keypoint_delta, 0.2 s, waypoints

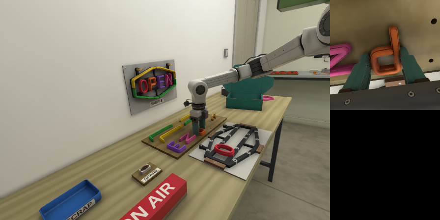R 145 382 721, 0 100 0, 69 0 73, 51. Base. Camera 396, -3 33 94, 100 9 0

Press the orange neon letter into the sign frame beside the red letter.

R500500500507501508493501493
